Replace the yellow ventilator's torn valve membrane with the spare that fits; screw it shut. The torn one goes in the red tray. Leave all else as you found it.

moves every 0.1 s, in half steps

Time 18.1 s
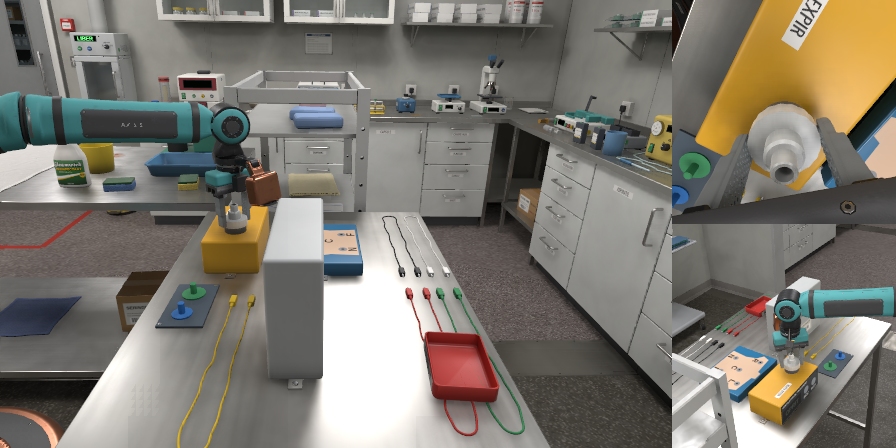C522 R440603502500600500561500579057

R500498497500368500500
R499498498500368500500
R499498498500368500500
R500498500500368500500
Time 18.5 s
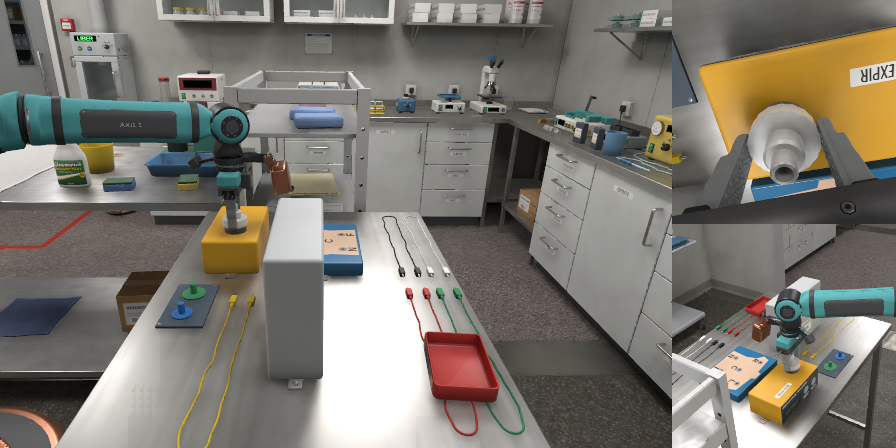C522 R440603502500600500483500599057

R500498500500368500500
R500498500500366500500
R500498500500366500500
R500498500500366500500
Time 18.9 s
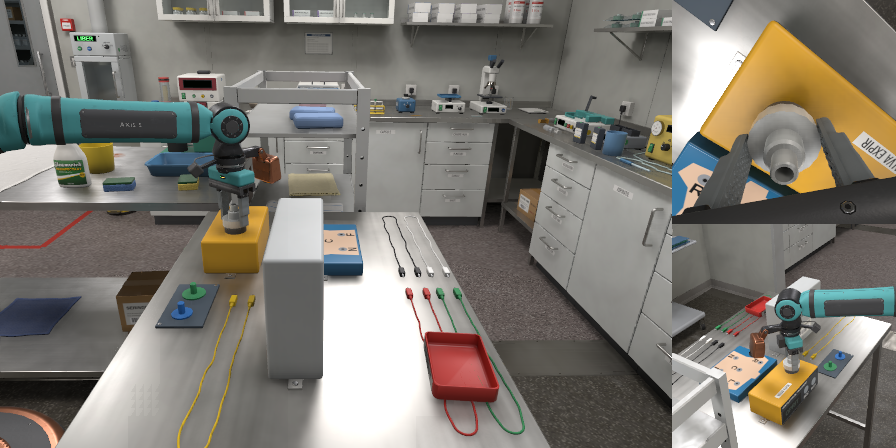C522 R440603501500600500415500553057

R500498500498368501500
R500498500498368501500
R498498500500368500500
R498498500500366500500
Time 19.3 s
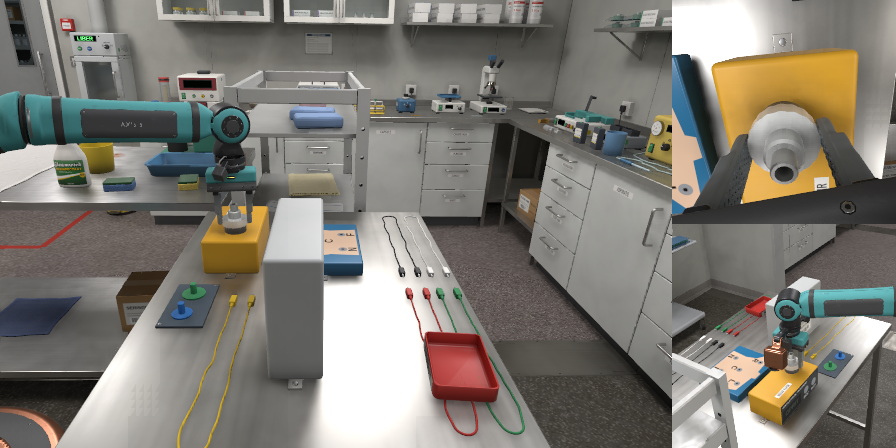C522 R440602501500600500404500474057

R498498502500366500500
R497498501500368500500
R497498501499368502500
R497498500499368501500
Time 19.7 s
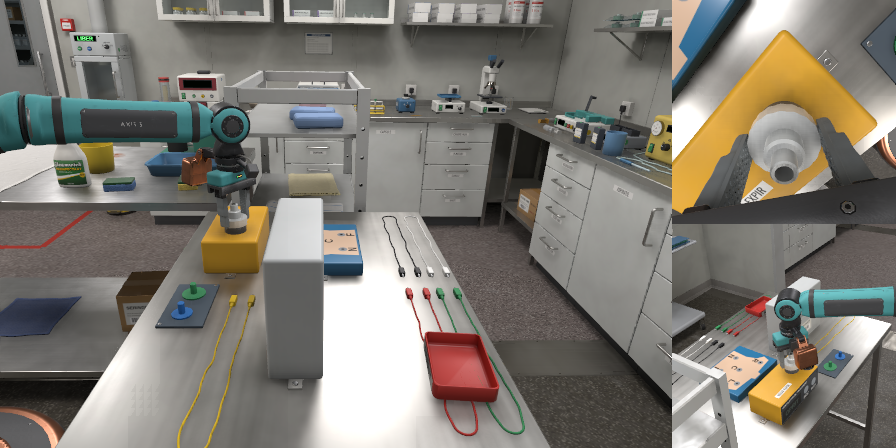C522 R441602502500600500455500411057

R497498499498370501500
R497498499498390501500
R496498501498416500510
R496498500500450500500
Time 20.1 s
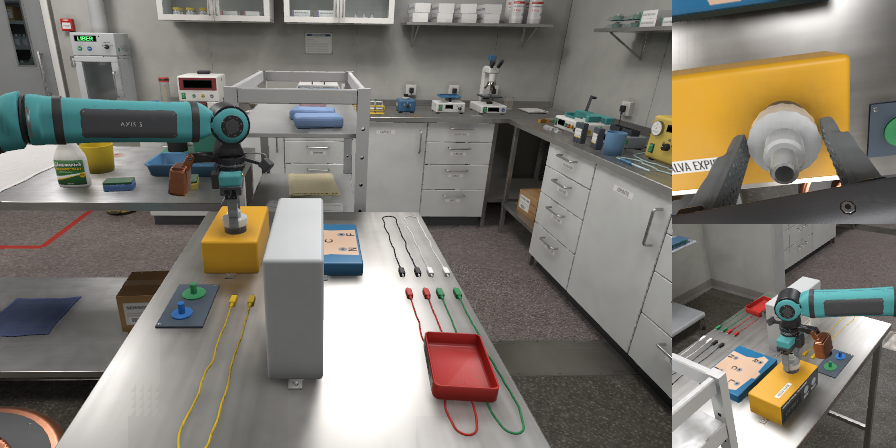C522 R440602502501600500518500402067

hold
hold
R499498498498504501500
R499498498498524500500
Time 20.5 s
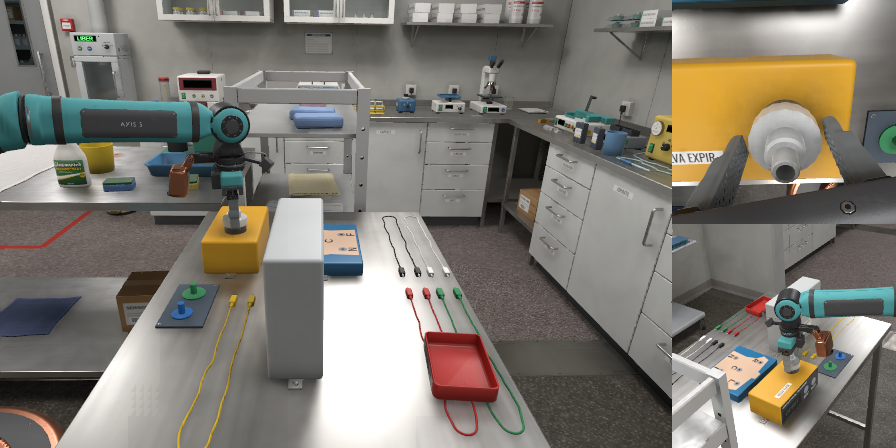C522 R440602502500600500522500402067

R499496498500550500500
R498496498500584500500
R498496498502610500500
R500498498500626500500
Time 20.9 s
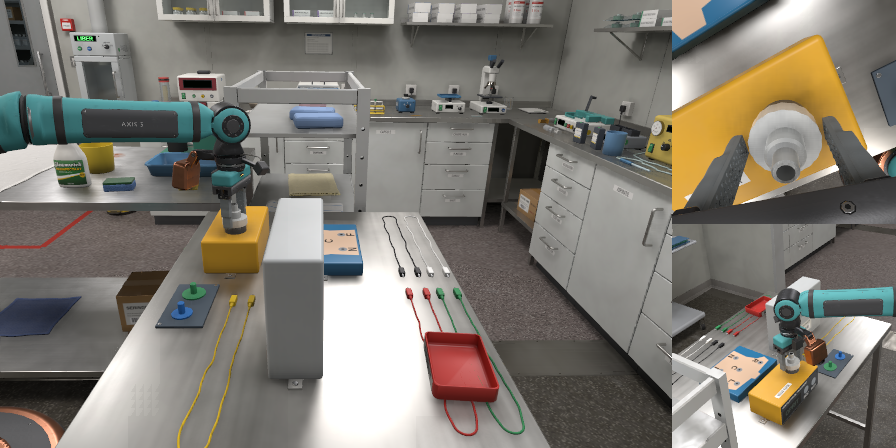C522 R440602502500600500468500405067

R498496498502632498500
R497496499502632499500
R498498497502632499500
R498498496500632500500
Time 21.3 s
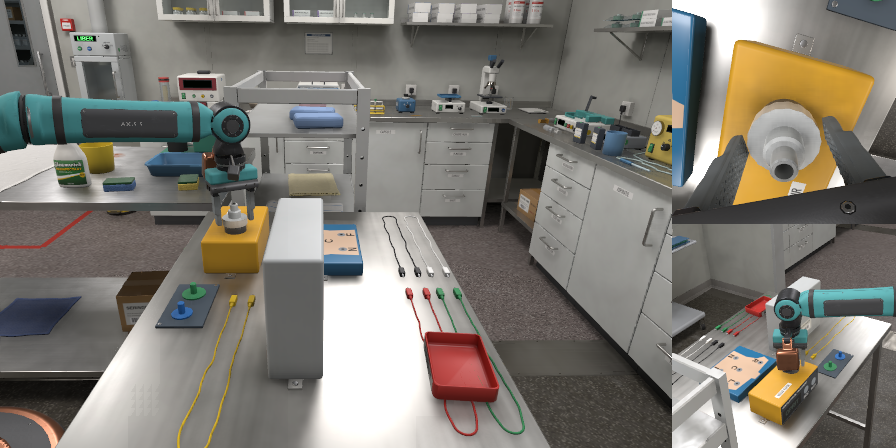C522 R440602502500600500408500460067

R499498497500632500500
R498496499501632498500
R498496498500632498500
R498498498500632498500
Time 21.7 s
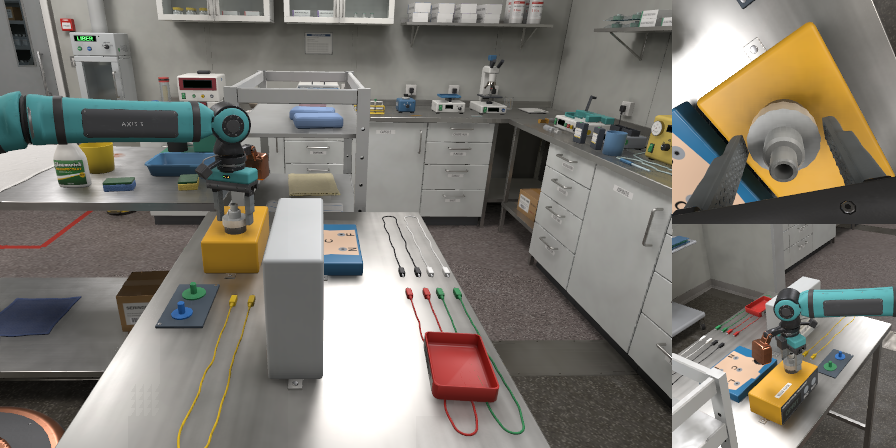C522 R440602502500600499409500541067

R497498499501632497500
R497498499502632499500
R497496497501632499500
R500496497500632500500
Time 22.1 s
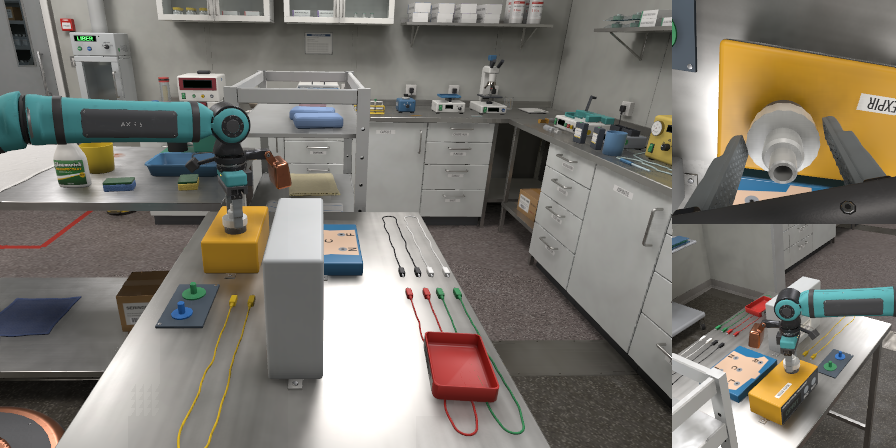C522 R440602502500600500470500595067

R499498497500632500500
R498498500500632500500
R498498498500630498500
R498496498500630498500
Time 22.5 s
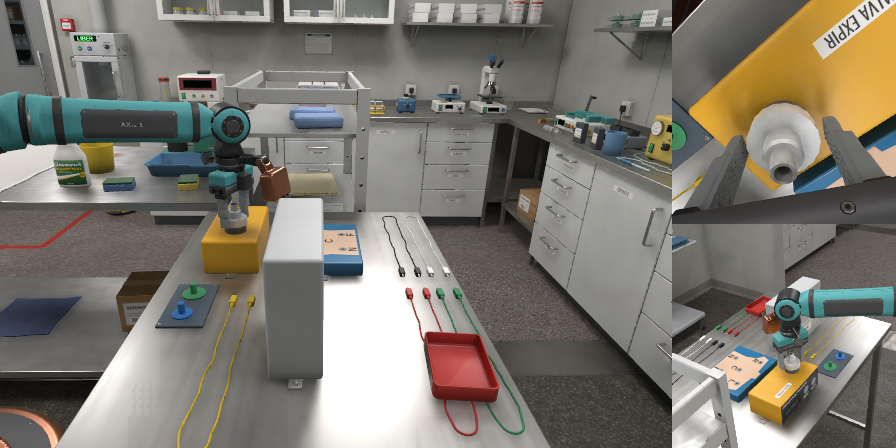C522 R440602502500600500550500587067

R499496498499632498500
R499498498500632500500
R499498499500628500500
R498498499500608500500
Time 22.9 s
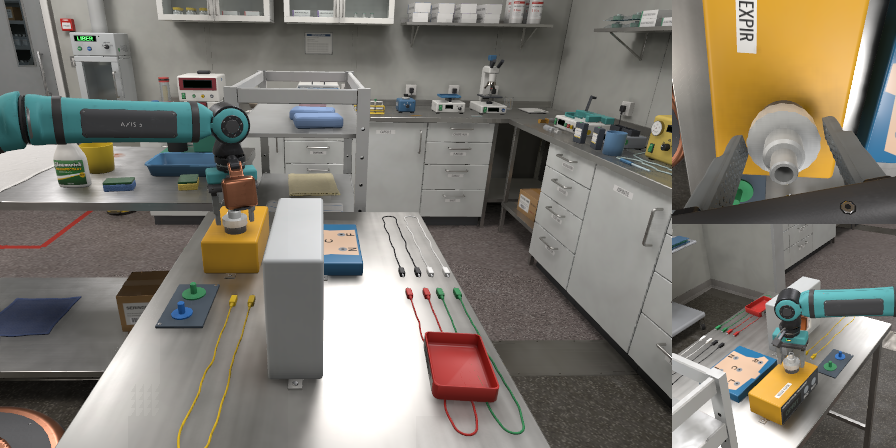C522 R440602502501600500597500523067

R498496499500584500500
R498498498500548500500
hold
R498498498500504500500
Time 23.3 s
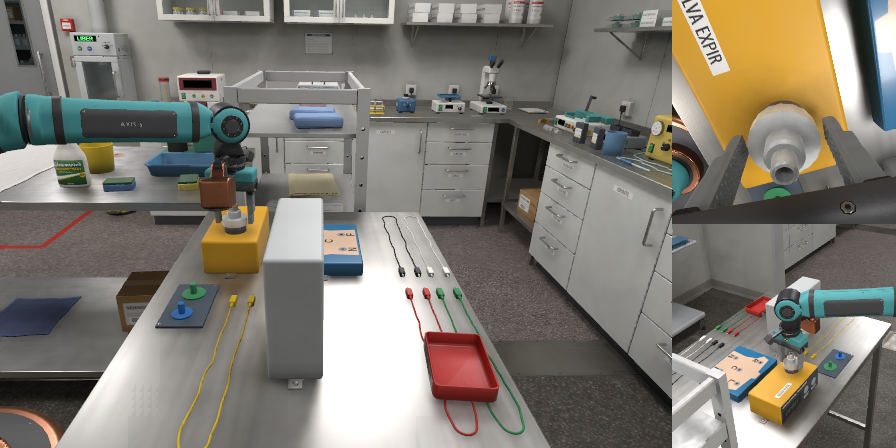C522 R440602502501600500600499494067

R498496498500500500480
hold
hold
hold
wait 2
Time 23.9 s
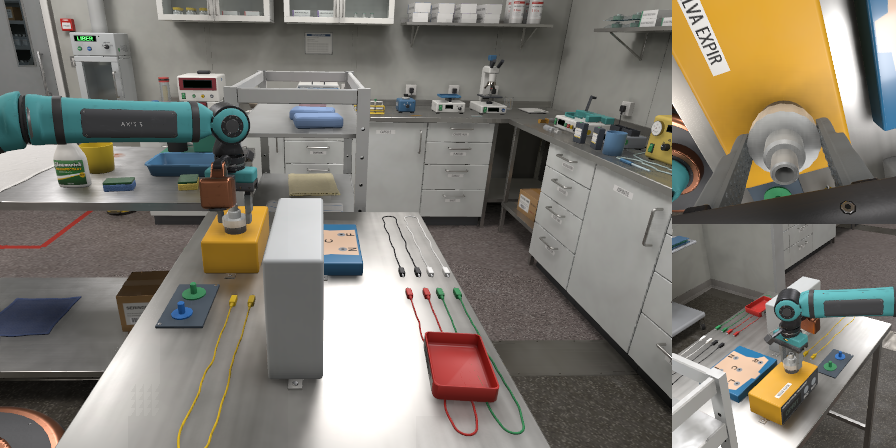C522 R440602502500600500600500494056

R498496498500478500500
R498496498500454500500
R498496498500420500500
R498496498500398502500
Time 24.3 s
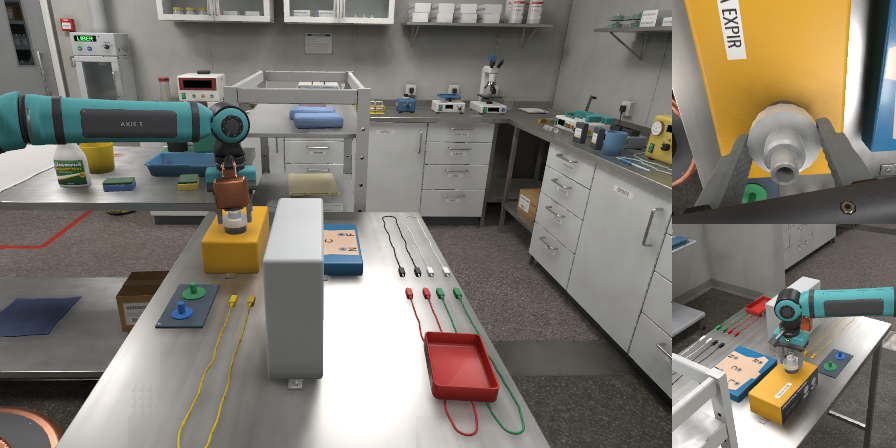C522 R440602502501600500596500527056

R498496498500384502500
R499496497499380502500
R499496497499378502500
R499496499499378501500
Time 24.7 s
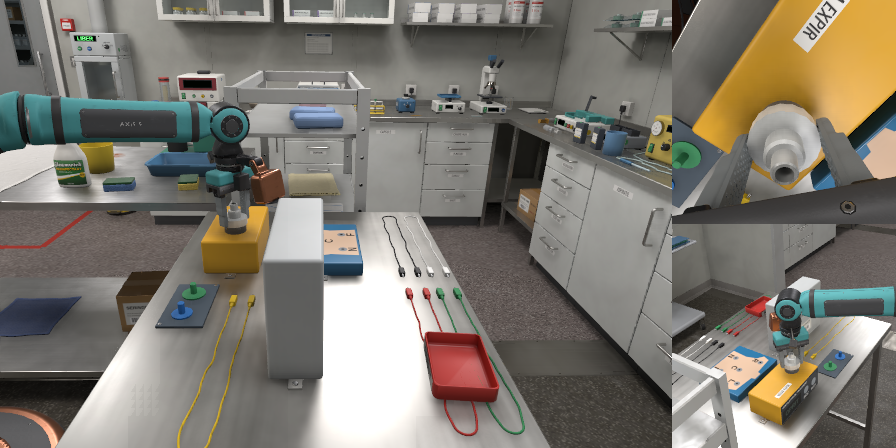C522 R440602502500600500551500586056

R499496498498378501500
R499496498498378501500
R500496498498378500500
R500496498498378500500
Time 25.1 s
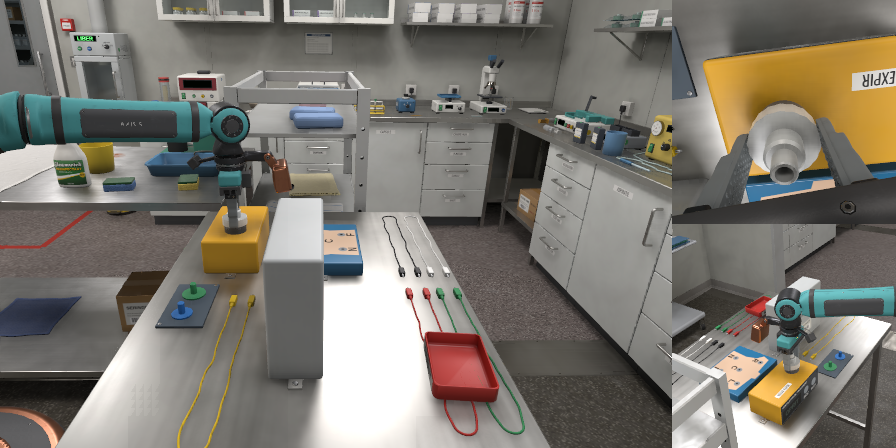C522 R440602502500600500477500597056

R500496500498378500500
R500496500498378499500
R500496500500378500500
R500496500500378500500
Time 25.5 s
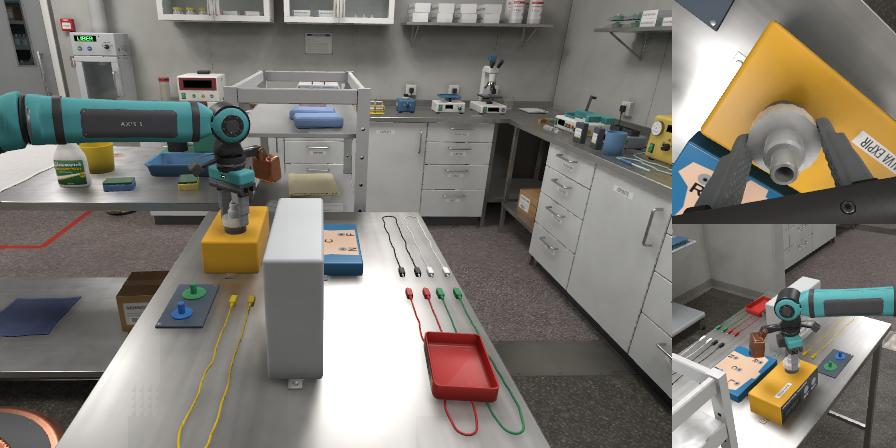C522 R440602502500600500416500554056

R500496500500378500500
R500496500500378500500
R498496501500378500500
R498496500500378500500
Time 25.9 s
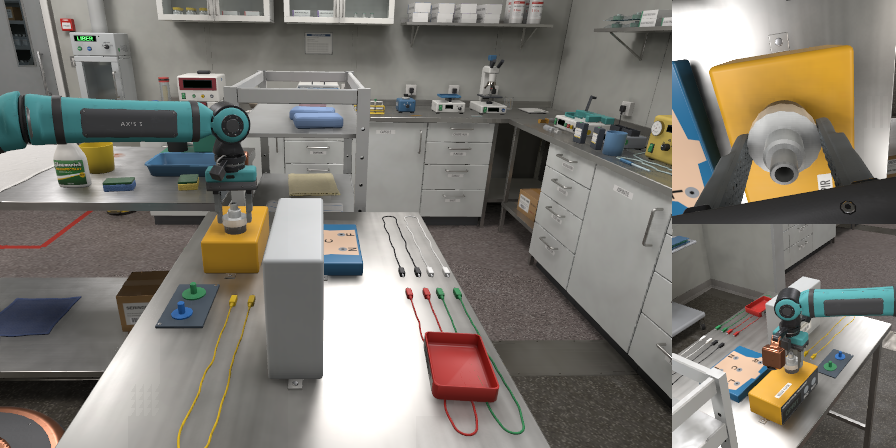C522 R440602501500600500402500480056

R498496500500378500500
R497494501500378500500
R497494501500378500500
R497494500500378500500
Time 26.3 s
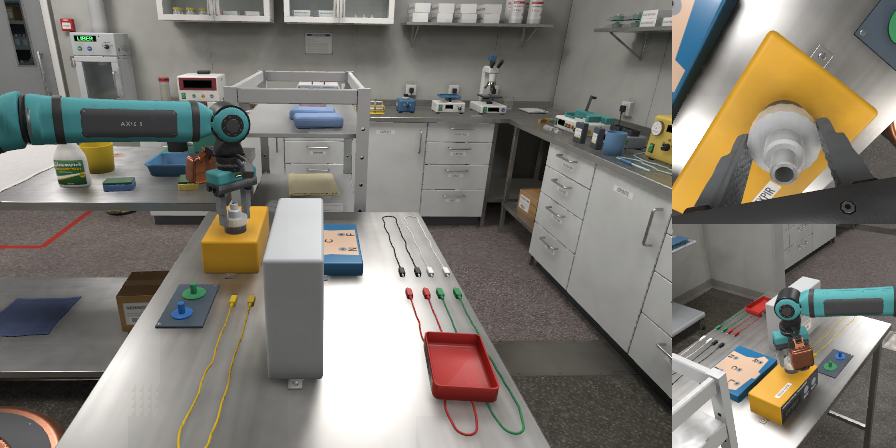C522 R441602502500600500444500417056

R497494500500380500500
R497492499500382500500
R497494499498400501500
R498494498498424500500
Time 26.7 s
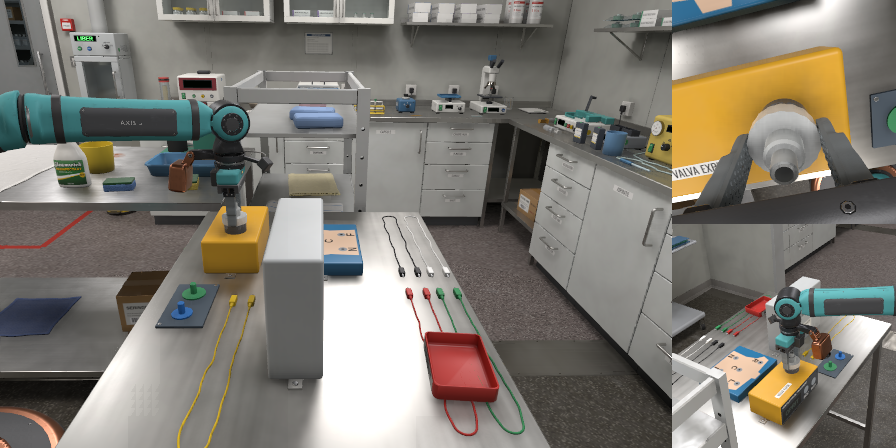C522 R440601502500600500510500400056

R498496500500456500500
R498498498500480500500
R498498498
hold
hold
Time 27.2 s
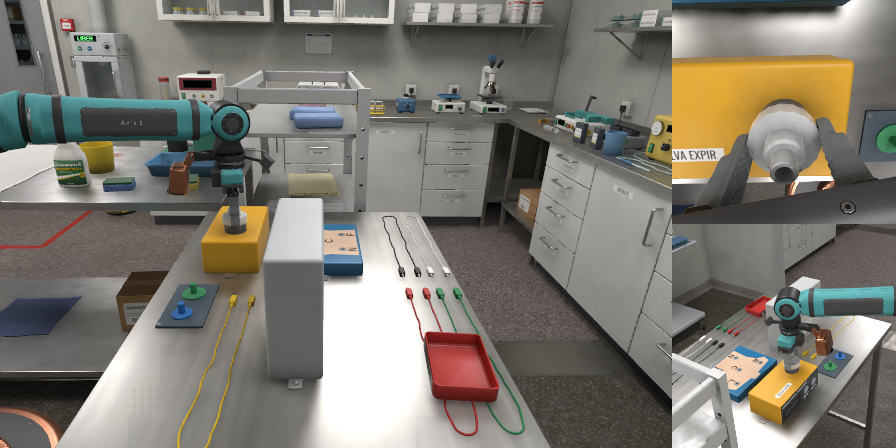C522 R440601502500600500523499403056

R498474501500516500500
R496452507500534500500
R495448532500562500500
R495460558500586498500
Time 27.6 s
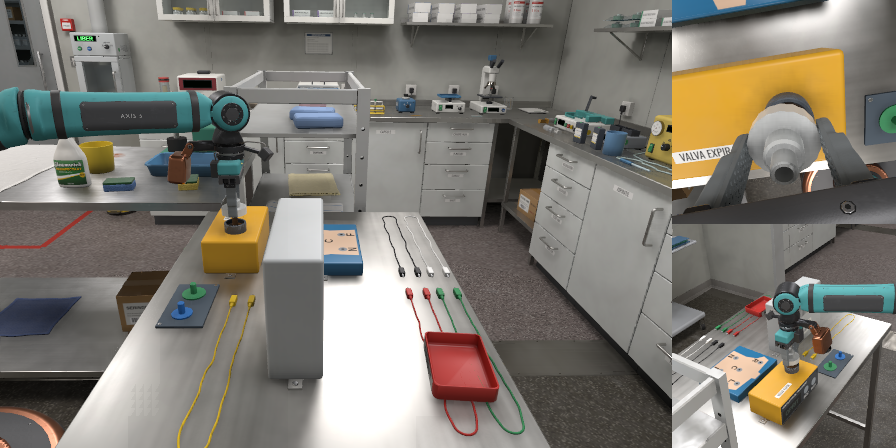C522 R440595504500600499505499400056

R494480580502602498500
R493494587502606500500
R494514583502608499500
R494532571502604499500
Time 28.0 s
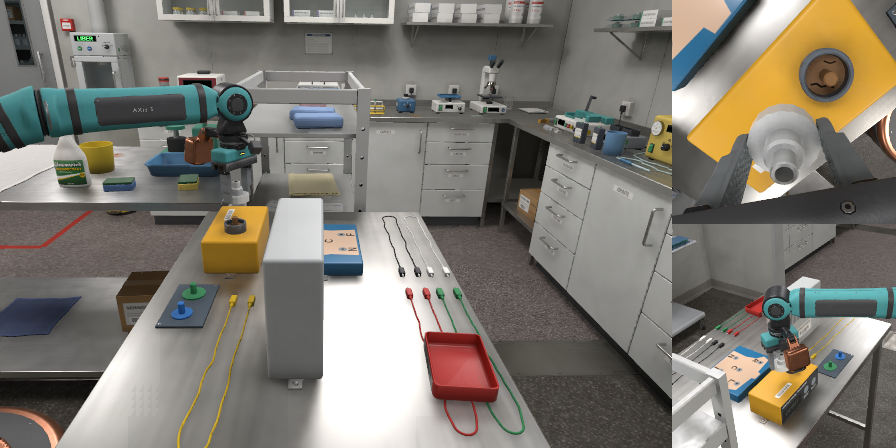C522 R439594519500600499443499418056

R496554547502590499500
R496566524503568500500
R498558506503540500500
R498540499501520498500
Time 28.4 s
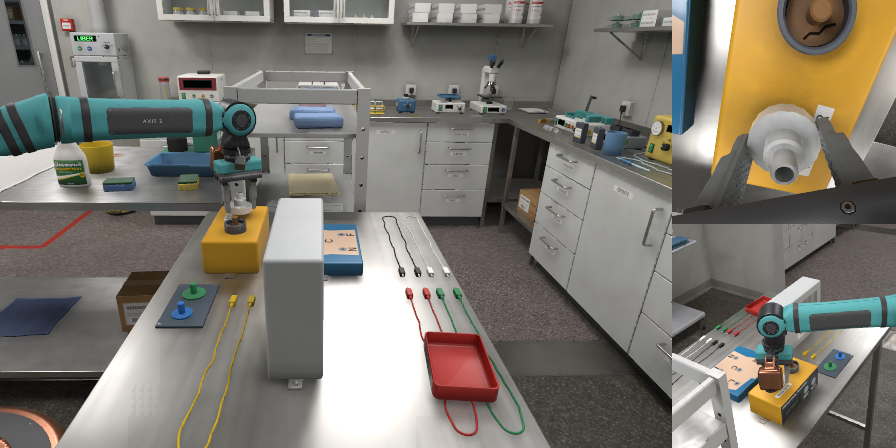C522 R439605525500600500412500453056

R496518498
R498506499
hold
hold
R499498497
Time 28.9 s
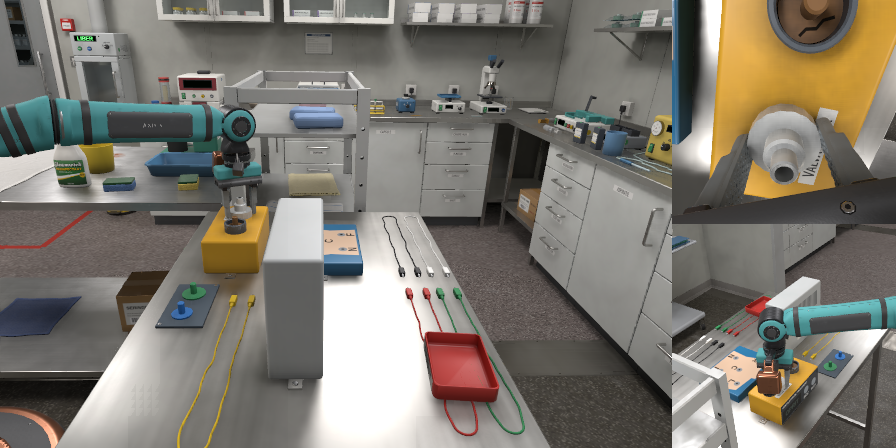C522 R439607526500600499411500455056

hold
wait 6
R499496497500500500518
hold
hold
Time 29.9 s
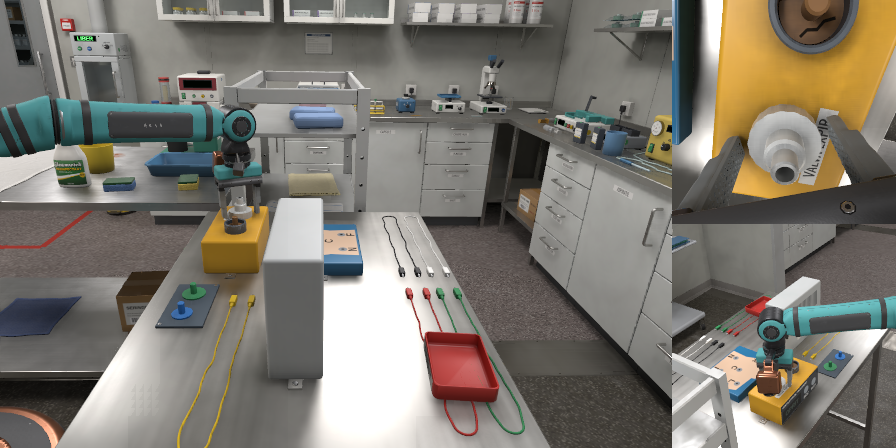C522 R439607525500600499411500455074

hold
R496492498
R498476499
R499452497503506499500
R500422496504536496500
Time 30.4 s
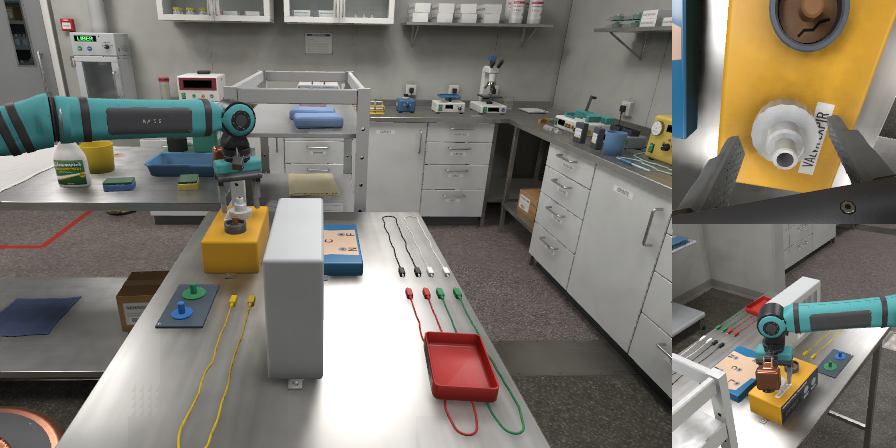C522 R439602526501600500409500458074

R498404490508566493500
R497412477514588488500
R497438460516594486500
R495466445520596484500
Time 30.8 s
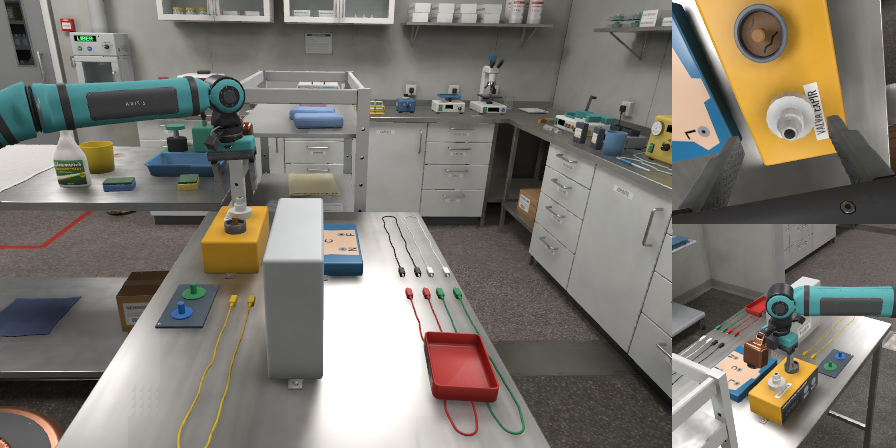C522 R439588521509599506401508510074

R494484436524594485466
R494494432526592485500
R493500430527590487500
R493502434529586487500
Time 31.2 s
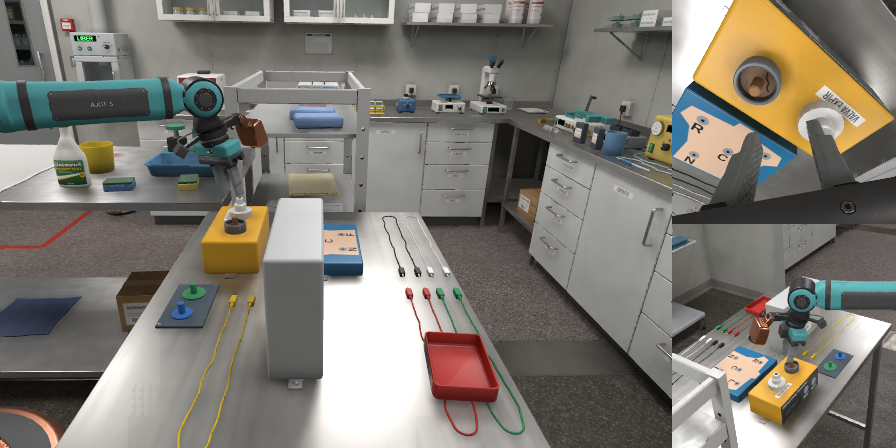C522 R438588509523597512424510565040

R495504437529580489500
R496504449526562492500
R496504463518544494500
R498502482509524497500
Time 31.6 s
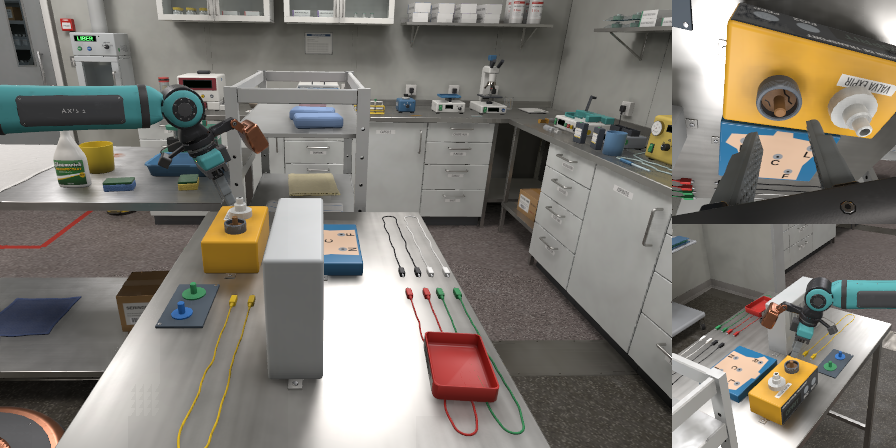C522 R438589501532593516454501589040

R498498492
hold
hold
hold
R504522502500500500490
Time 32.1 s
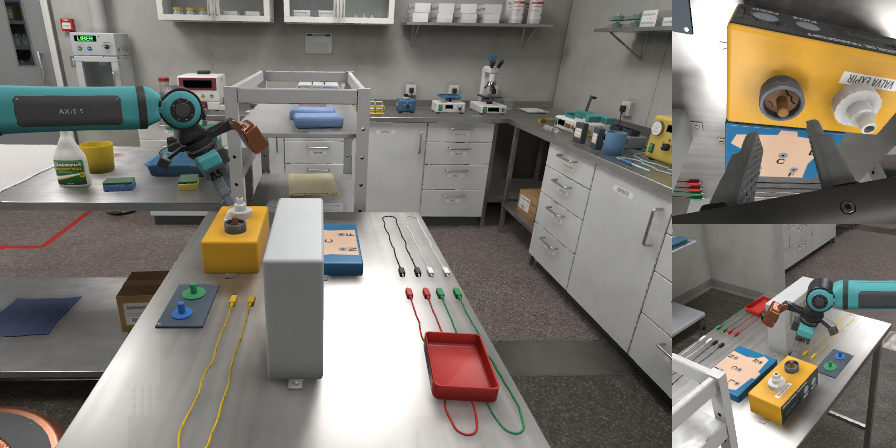C522 R438589500533593516456500590040

R509548505
R511564506
R510558503
R504536500501500498500
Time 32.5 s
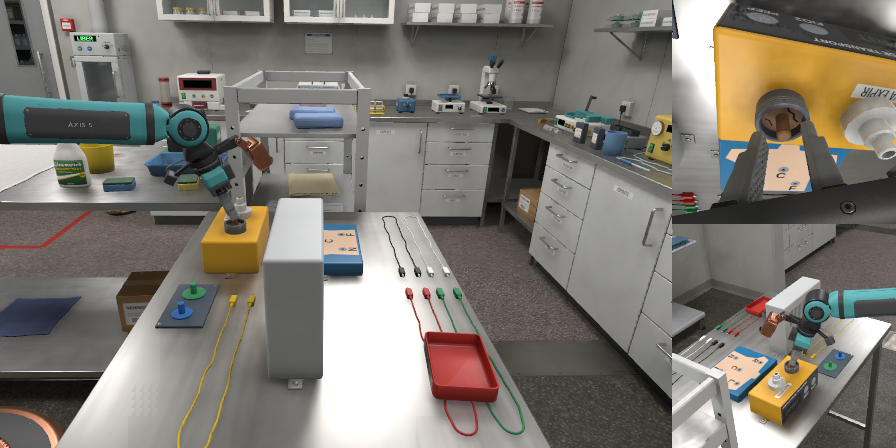C522 R440599501533593516456500590030

hold
R498502499
hold
R498498499500500500479
hold
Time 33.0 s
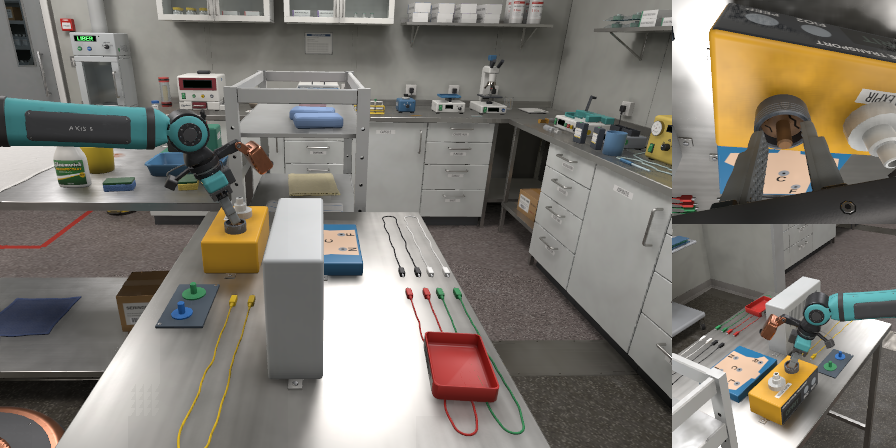C522 R440601502533593516456500590030

hold
hold
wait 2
R498474499
R498448499
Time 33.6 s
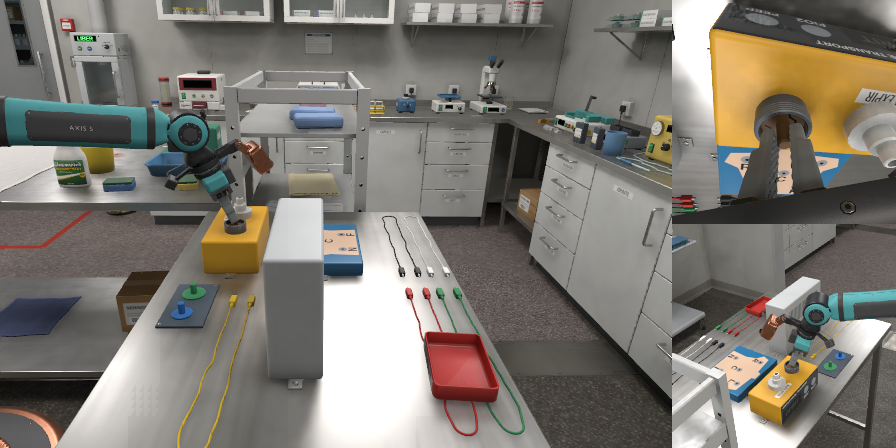C522 R440600502533593516456500590012

R498410499
R496386498
R498364499
R499360497
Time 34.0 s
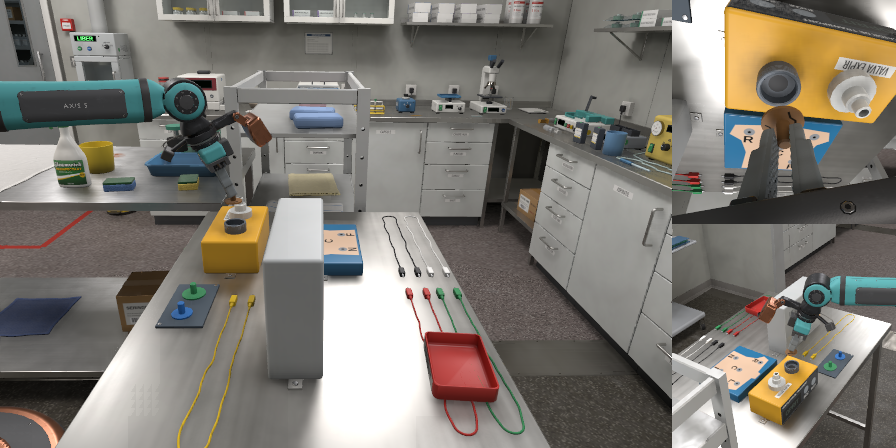C522 R440582502533593516456500590012

R499378497
R499410497
R498450499
R498478499
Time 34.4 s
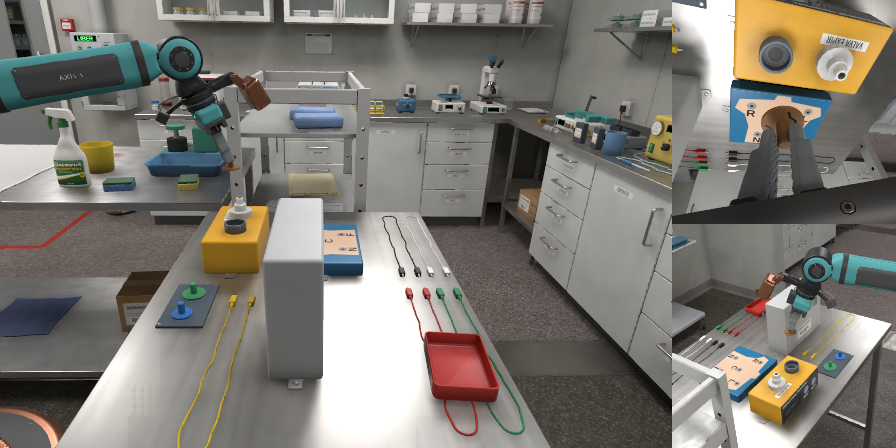C522 R440564502533593516456500590012

hold
hold
hold
B500497500
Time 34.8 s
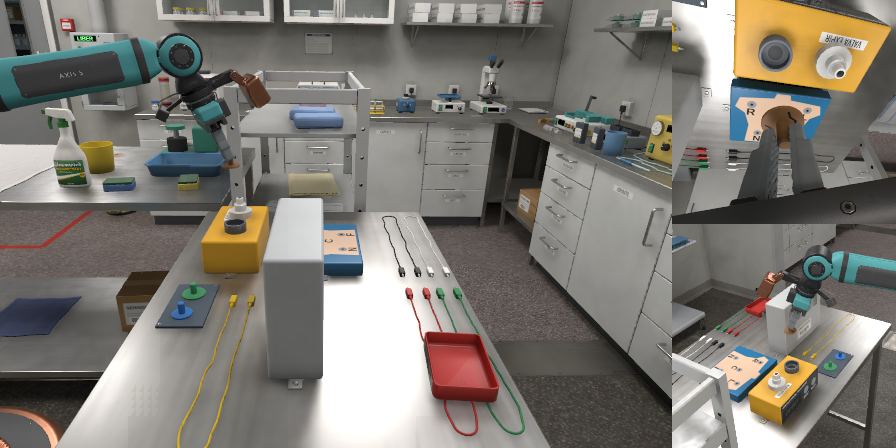C522 R440563502533593516456500590012

B501490500
B502479500
B503467500
B503456500
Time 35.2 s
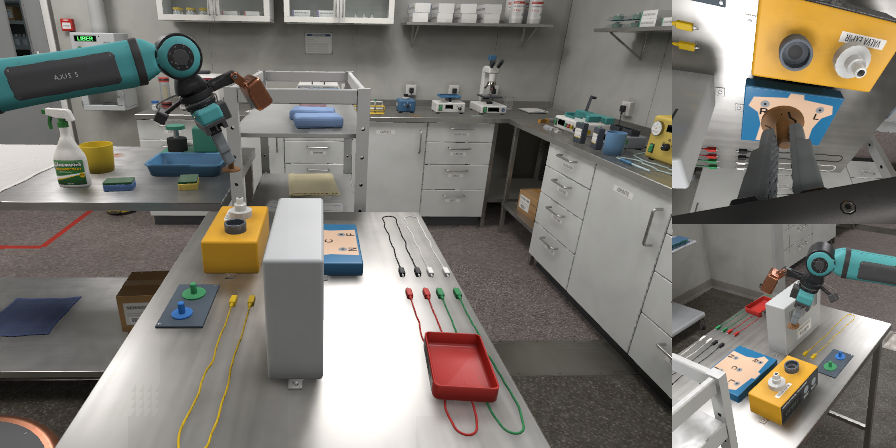C522 R443563492533593516456501590012

B504448500
B505442500
B505437500
B505433500
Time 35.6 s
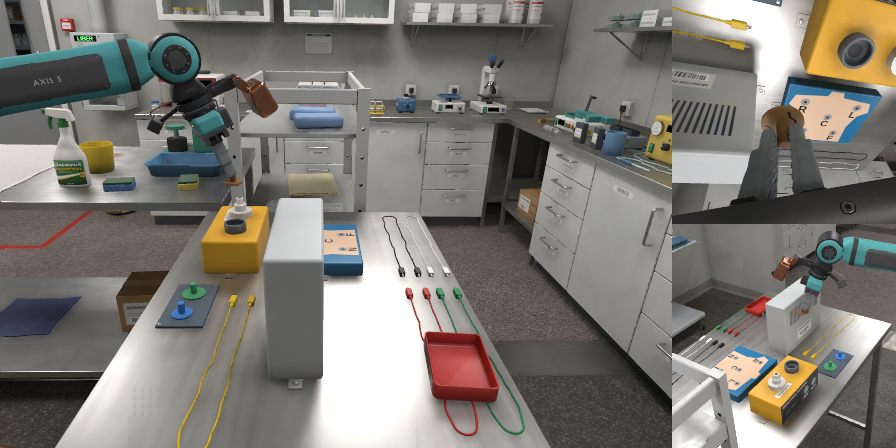C522 R449563467533593516456500590012

B505432500
B505433500
B505437500
B505442500
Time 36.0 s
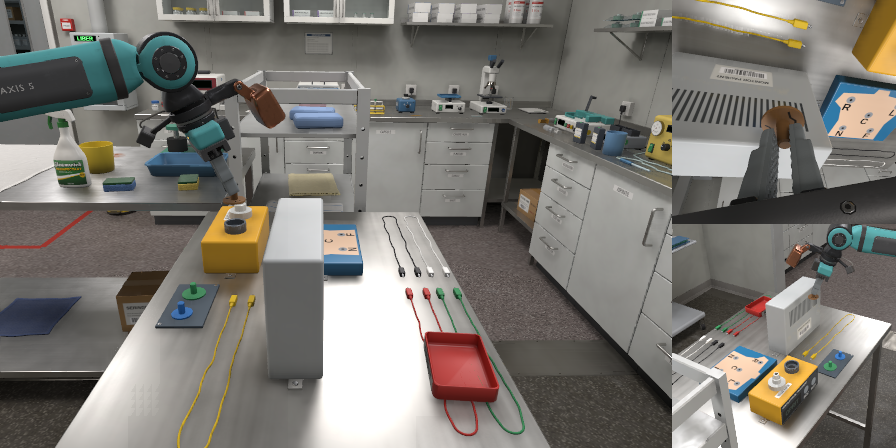C522 R455563439533593516456500590012

B504449500
B503457500
B503468500
B502479500
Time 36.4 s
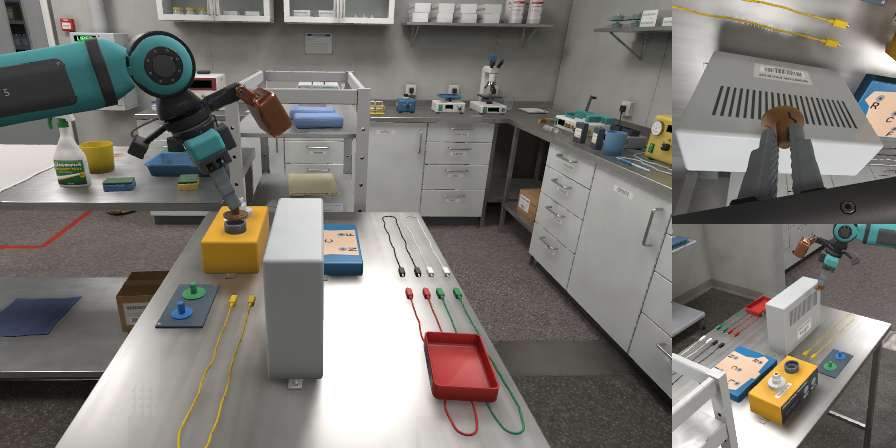C522 R459563423533593516456500590012

B501490500
hold
hold
hold
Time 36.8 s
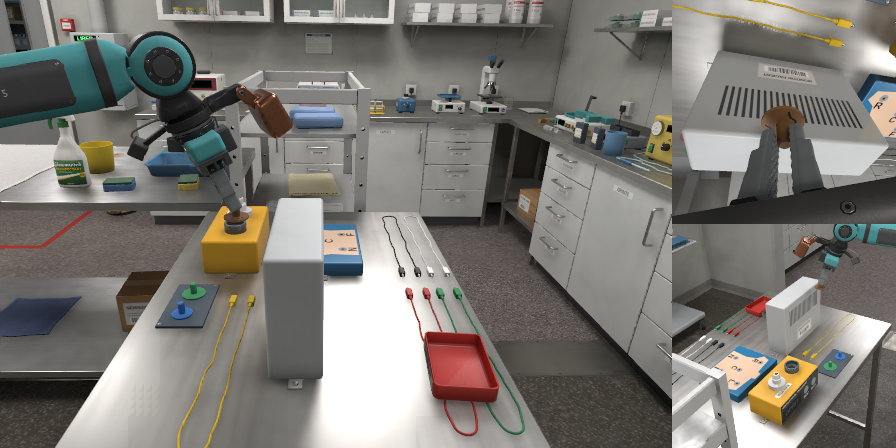C522 R459563422533593516456500590012

hold
R522498491500502500500
R552498482500506500500
R592498471500510500500
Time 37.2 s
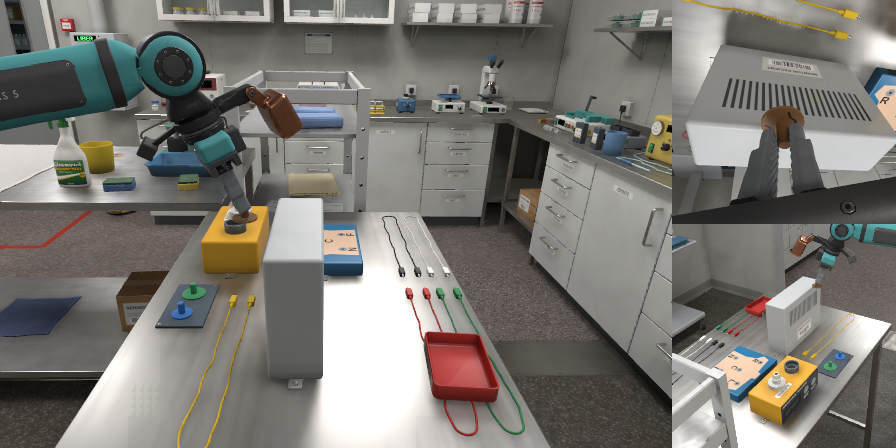C522 R465563420534593515458500591012

R617498463501514498500
R635496458501514498500
R641496454501514498500
R643498454501512498500
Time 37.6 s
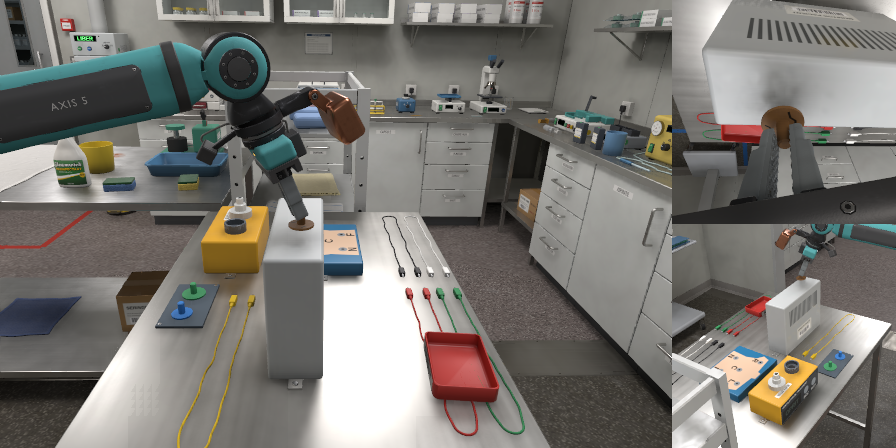C522 R490563413535593513466500594012

R642498453501512498500
R641498455501512498500
R643498456501512498500
R644500456499512497500
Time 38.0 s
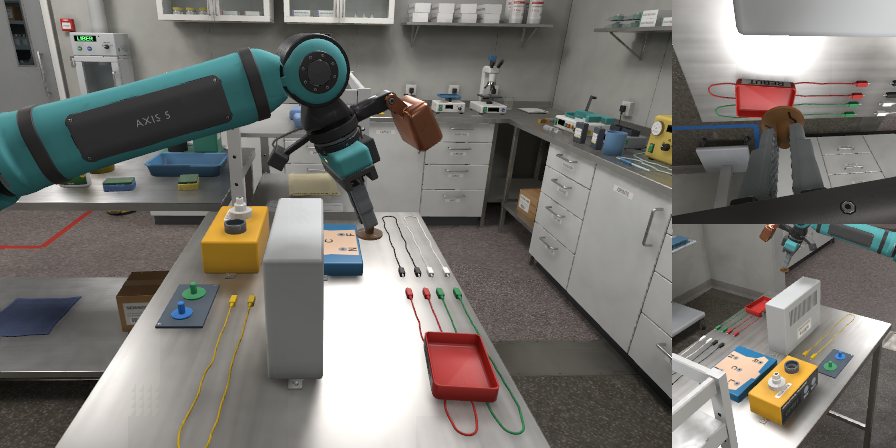C522 R516563405536593511473499596012

R642508457499510497500
R631532460499510498500
R616562464501508498500
R590596472501506498500
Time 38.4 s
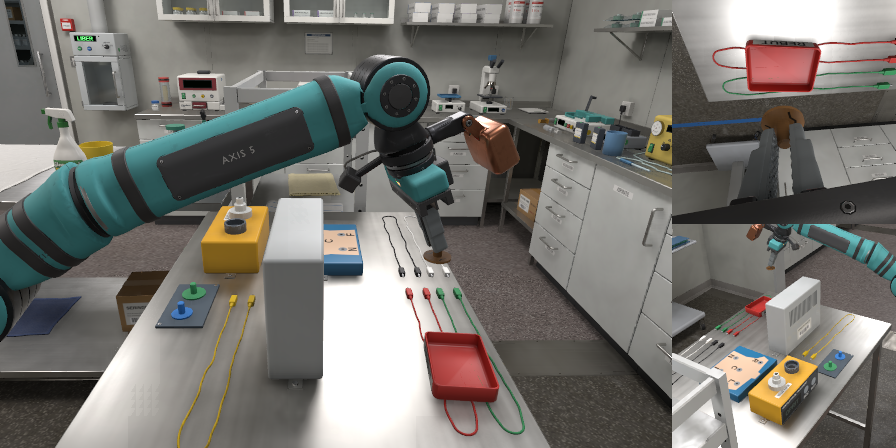C522 R539571398537592508478500598012

R565620479500504498500
R538632489
R520634492
R509612496
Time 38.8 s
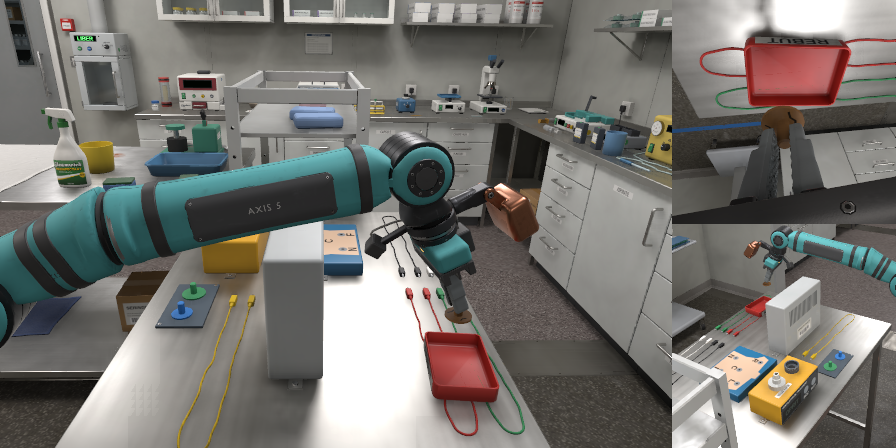C522 R547595396538592508480500598012

R500580498
R498542500
R498516500
hold
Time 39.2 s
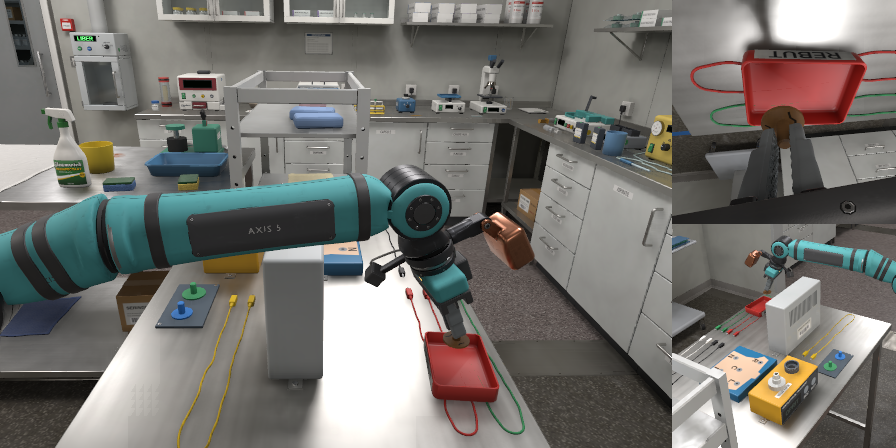C522 R547603396538592508480500598012

hold
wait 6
R508514500
R518532500500502498500
R527558500
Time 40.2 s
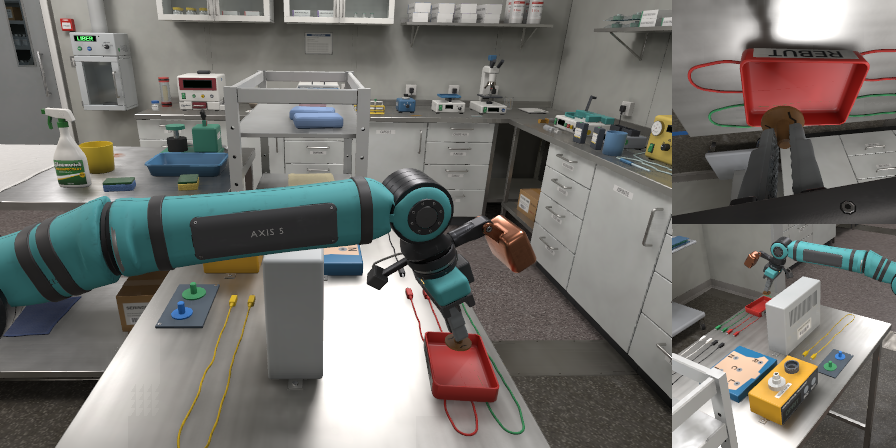C522 R549606396538592508480500598012

R529572498
R523572499
R516564500
R506546499
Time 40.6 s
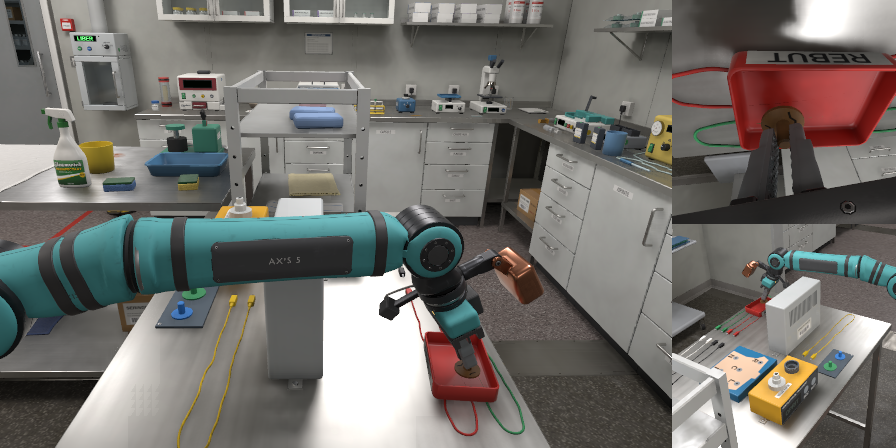C522 R554619396539592508480500598012

R500530500
R498514500
hold
hold
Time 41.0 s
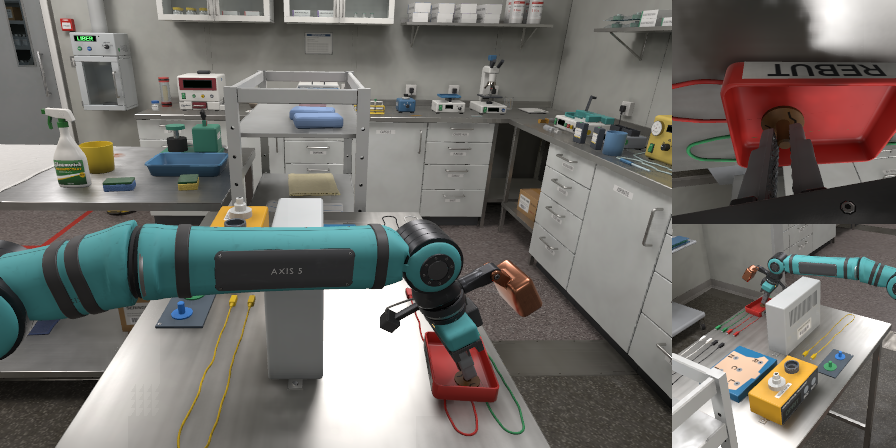C522 R554623396539592508480500598012

hold
R498498500500500500516
hold
hold
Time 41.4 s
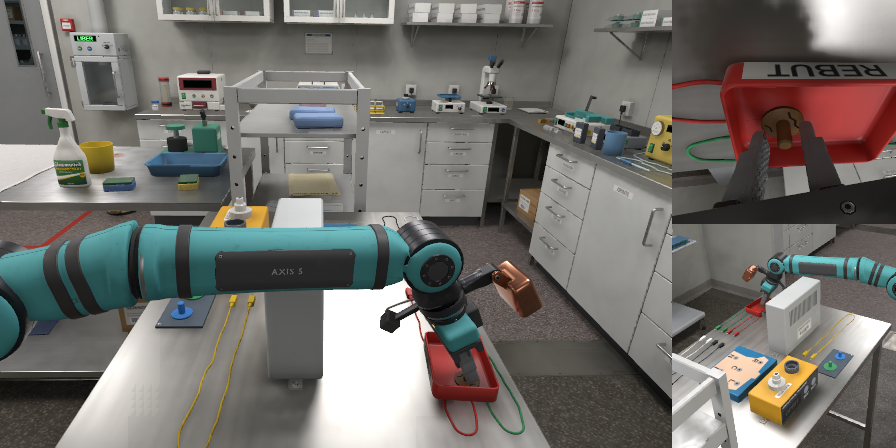C522 R554623396539592508480500598028

hold
R498492500
R498472500
R498444500
R498406500500500500503
